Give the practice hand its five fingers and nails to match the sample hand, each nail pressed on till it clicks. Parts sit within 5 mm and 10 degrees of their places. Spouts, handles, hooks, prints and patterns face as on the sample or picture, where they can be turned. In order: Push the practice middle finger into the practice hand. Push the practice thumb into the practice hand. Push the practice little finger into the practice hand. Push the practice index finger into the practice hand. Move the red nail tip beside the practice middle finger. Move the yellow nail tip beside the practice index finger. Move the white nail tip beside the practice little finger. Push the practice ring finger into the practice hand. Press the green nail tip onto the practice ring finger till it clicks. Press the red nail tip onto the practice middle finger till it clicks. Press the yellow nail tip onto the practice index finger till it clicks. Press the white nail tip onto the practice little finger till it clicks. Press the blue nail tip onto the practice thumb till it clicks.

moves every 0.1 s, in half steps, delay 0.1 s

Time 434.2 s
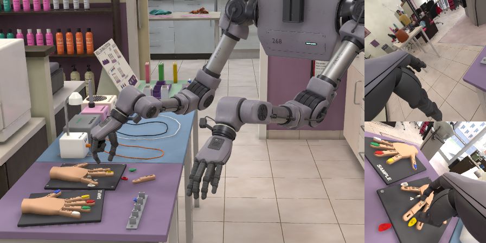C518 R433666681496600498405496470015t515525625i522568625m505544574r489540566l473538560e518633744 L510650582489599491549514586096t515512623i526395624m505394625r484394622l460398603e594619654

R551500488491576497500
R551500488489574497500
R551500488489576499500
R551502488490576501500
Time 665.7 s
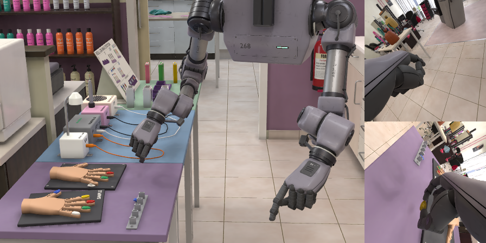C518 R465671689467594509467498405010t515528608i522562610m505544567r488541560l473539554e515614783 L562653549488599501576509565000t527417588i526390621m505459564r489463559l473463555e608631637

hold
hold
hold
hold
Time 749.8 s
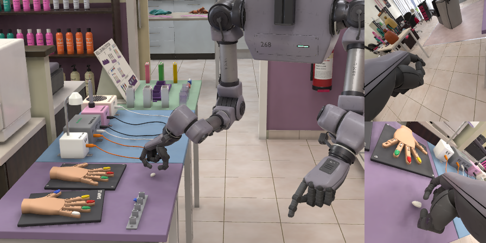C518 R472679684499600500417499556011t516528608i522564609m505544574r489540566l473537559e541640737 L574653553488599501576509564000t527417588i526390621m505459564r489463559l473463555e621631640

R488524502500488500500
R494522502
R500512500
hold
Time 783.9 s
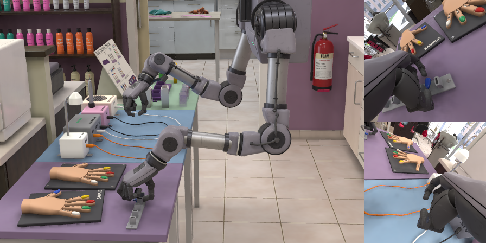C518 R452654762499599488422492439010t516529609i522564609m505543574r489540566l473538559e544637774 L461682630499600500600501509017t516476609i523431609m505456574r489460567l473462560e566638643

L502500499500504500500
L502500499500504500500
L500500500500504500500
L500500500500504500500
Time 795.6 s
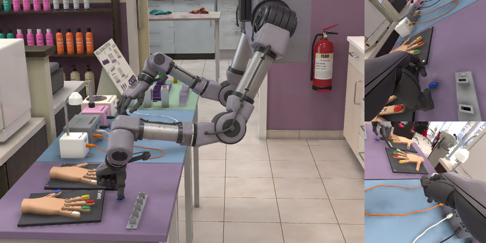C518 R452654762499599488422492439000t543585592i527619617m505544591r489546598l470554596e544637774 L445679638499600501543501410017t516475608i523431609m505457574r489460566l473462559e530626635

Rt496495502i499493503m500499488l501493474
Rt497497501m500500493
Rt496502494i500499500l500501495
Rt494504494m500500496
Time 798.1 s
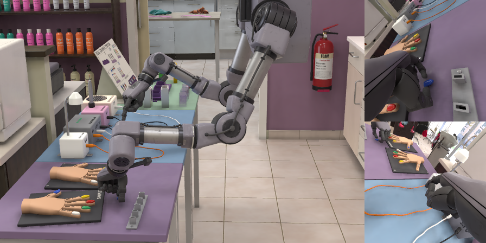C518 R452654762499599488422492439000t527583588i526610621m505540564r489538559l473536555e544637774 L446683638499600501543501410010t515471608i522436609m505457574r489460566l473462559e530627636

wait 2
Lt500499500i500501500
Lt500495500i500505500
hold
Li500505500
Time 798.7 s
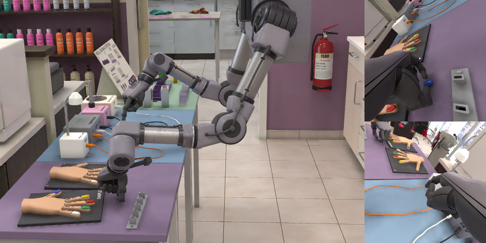C518 R452654762499599488422492439000t527583588i526610621m505540564r489538559l473536555e544637774 L446683638500600501543501410004t515468608i522440609m505457574r489460566l473462559e530627636

Lt500498500i500505500
Lt500498500
Lt500498500
Lt500500499i500502499
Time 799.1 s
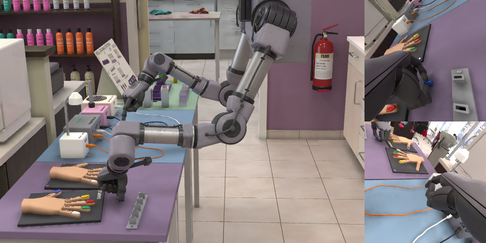C518 R452654762499599488422492439000t527583588i526610621m505540564r489538559l473536555e544637774 L446683638500600501543501410001t515466609i522443610m505457574r489460566l473462559e530627636

Lt501497498i500504497m500500497r500500497l500500498
hold
Lt501495498i500505498m500500497r500500497l500500497
Lm500500497r500500497
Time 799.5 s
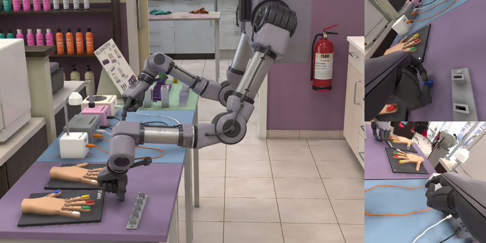C518 R452654762499599488422492439000t527583588i526610621m505540564r489538559l473536555e544637774 L446683638500600501543501410002t516467608i522444609m505456571r489460563l473462557e530627636

Lm500500497l500500498
Lm500500497r500500497l500500498
hold
R497500499 L500498500t501494498i500506497m500500497r500499498l500499498
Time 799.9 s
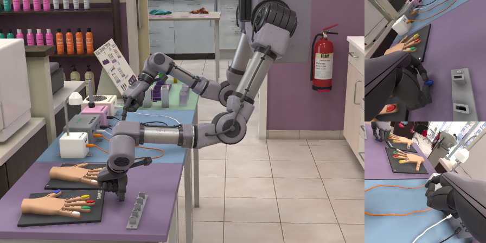C518 R452654762499599488422492439000t527583588i526610621m505540564r489538559l473536555e544637774 L446683638500600501543501410002t515467608i522444610m505456567r489460559l473462554e530627636

R488506487500498500500 L500484500t501489495i499510494m500499498
R477512474500494500500 L500470500t502485493i499513492m500499498r500499499
R469516462500494500500 L498460501t502486493m500499498r500499498l500499499
R463516457500494500500 L494456506500498500500l500499498
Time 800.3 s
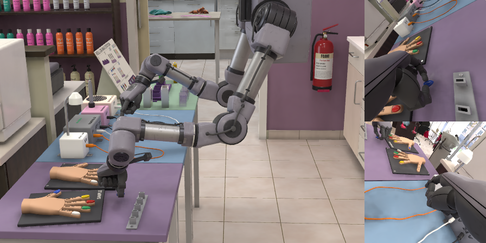C518 R447657757499599488423492436000t527583588i526610621m505540564r489538559l473536555e540636769 L446678638499600501543501410002t515466609i522444610m505455565r488458558l473461553e531627634

R461518458500492500500 L477466528500492500500m500500498r500499498
R462518460501492502500 L458484551500484500500t502487494i499512492r500499499l500499499
R462518460501492502500 L441492571502480499500
R462518460500492500500 L435494579500476500500i499512493
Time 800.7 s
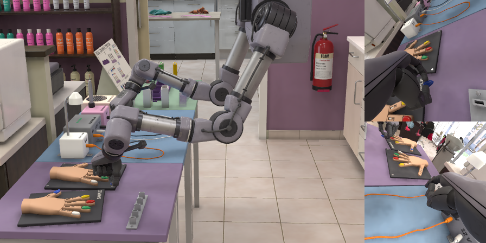C518 R439661748500599488428492432000t527583588i526610621m505540564r489538559l473536555e532632762 L438673648500600501552501415002t515466609i522444610m505455563r488457556l472460551e526627643

R461518458500494500500 L433496580500476500500
R463518457501494502500 L436498581500476500500
R463518455499492503500 L436498583498474501500t502488494i499511493
R462518460498492501500 L439496585498474501500
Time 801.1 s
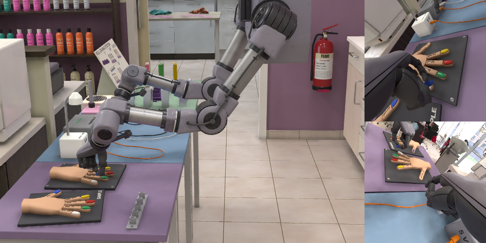C518 R431665738501599488432492428000t527583588i526610621m505540564r489538559l473536555e524627757 L423672666500600501568501426002t515466609i522444610m505455563r488457556l472460551e516623660

R462516460500494500500 L444498583501478502500t502489495
R463516457501494502500 L452500580499478503500i499510494
R468516460501494502500 L459502582498478501500
R476514470500494500500 L464502585498478501500
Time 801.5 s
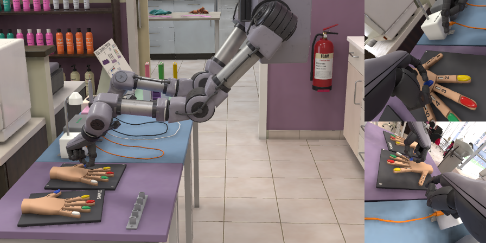C518 R423669730501599488435492424000t527583588i526610621m505540564r489538559l473536555e516621754 L413672684500600501579501439002t515466609i522444610m505455563r488457556l472460551e510616674

R485506486 L469502581499478503500
L474504576499480503500
L485514551498488501500
L490520528500494500500
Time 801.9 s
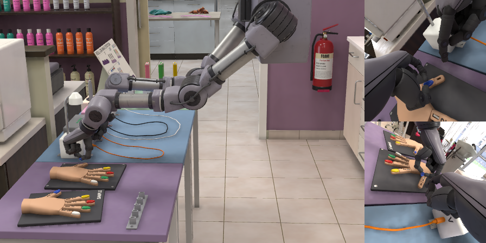C518 R421670728502599488436492423000t527583588i526610621m505540564r489538559l473536555e513619754 L407673700499600500587500450002t515466609i522444610m505455563r488457556l472460551e506610684

R499500498 L497516509
hold
hold
hold
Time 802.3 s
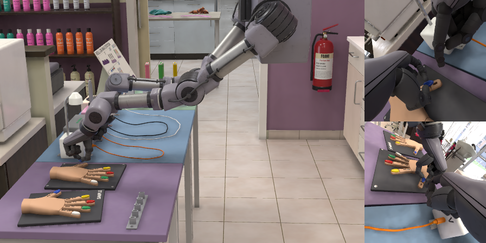C518 R421670728502599488436492423000t527583588i526610621m505540564r489538559l473536555e513619754 L407676701499600500587501451002t515466609i522444610m505455563r488457556l472460551e505608684

R500500500
hold
R498502492 L503500503501498502500
R494506481498498501500 L507502510501496502500
R493510473 L511506513503494501500
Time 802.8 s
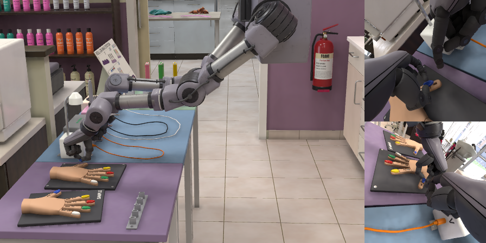C518 R420670726501599488437491423000t527583588i526610621m505540564r489538559l473536555e512618753 L407676702498600500588502452002t515466609i522444610m505455563r488457556l472460551e506610685

R491510471 L507508510
R492510473 L504506505
R491508480
R494508489
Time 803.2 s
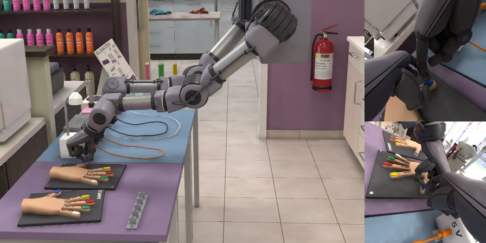C518 R418672720502599487437491423000t527583588i526610621m505540564r489538559l473536555e510615751 L408677703498600501589502454002t515466609i522444610m505455563r488457556l472460551e508611686

hold
hold
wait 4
R500498500
hold
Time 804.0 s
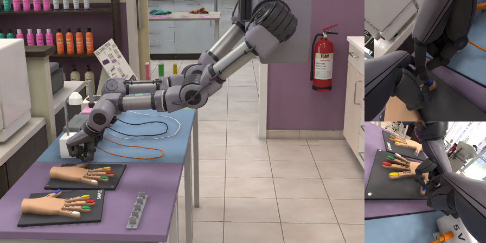C518 R418673720501599487437491423000t527583588i526610621m505540564r489538559l473536555e509614751 L408677703498600501589502454002t515466609i522444610m505455563r488457556l472460551e508611686

hold
hold
L498502501
L498504501
hold
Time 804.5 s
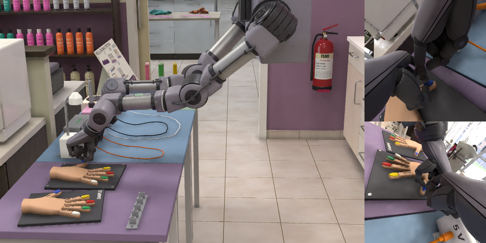C518 R418673720501599487437491423000t527583588i526610621m505540564r489538559l473536555e509614751 L408677703498600501589502454002t515466609i522444610m505455563r488457556l472460551e507611686

L500502500
hold
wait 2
L500502500
hold
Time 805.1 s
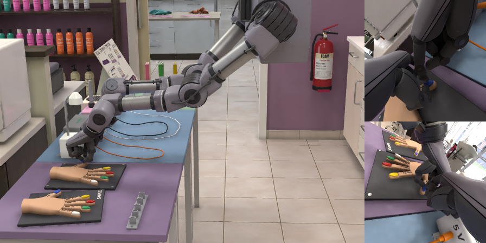C518 R418673720501599487437491423000t527583588i526610621m505540564r489538559l473536555e509614751 L408677703498600501589502454002t515466609i522444610m505455563r488457556l472460551e507610686

L498500501
L498500501503502501500
hold
L500500500500500500500
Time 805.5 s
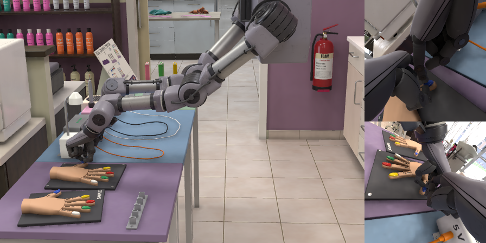C518 R418673720501599487437491423000t527583588i526610621m505540564r489538559l473536555e509614751 L408678704498600502588503453002t515466609i522444610m505455563r488457556l472460551e507610685

hold
hold
hold
L499502498
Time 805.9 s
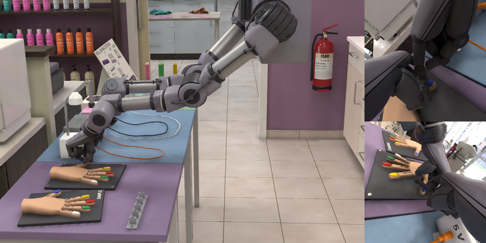C518 R418673720501599487437491423000t527583588i526610621m505540564r489538559l473536555e509614751 L408678704498600502588503453002t515466609i522444610m505455563r488457556l472460551e507610685

hold
hold
hold
L499502498499498498500
hold
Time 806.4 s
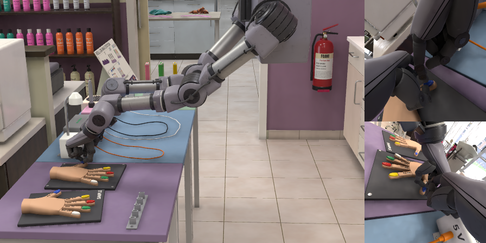C518 R418673720501599487437491423000t527583588i526610621m505540564r489538559l473536555e509614751 L408678703498600502588503453002t515466609i522444610m505455563r488457556l472460551e506610685

hold
L500504500
hold
L500502500
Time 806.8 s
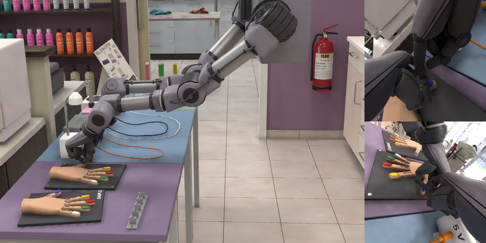C518 R418673720501599487437491423000t527583588i526610621m505540564r489538559l473536555e509614751 L407678703499600502589502454002t515466609i522444610m505455563r488457556l472460551e506609685

hold
hold
R497504499
R497508499
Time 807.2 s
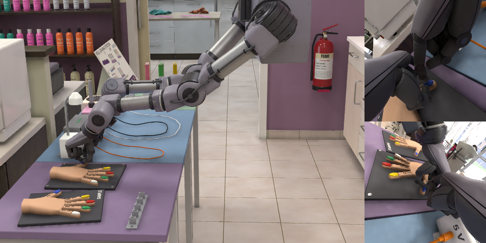C518 R418673720501599487437491423000t527583588i526610621m505540564r489538559l473536555e509614751 L407678703499600502589502454002t515466609i522444610m505455563r488457556l472460551e506609685

R497508499
R499508498
R499506498
hold
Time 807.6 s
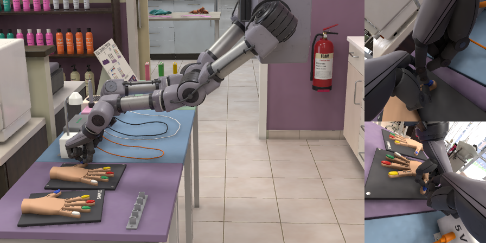C518 R417675719501599487437491423000t527583588i526610621m505540564r489538559l473536555e508613751 L407678703499600502589502454002t515466609i522444610m505455563r488457556l472460551e506609685

hold
R499500498503500501500
R501502497
R501504497
R500506500
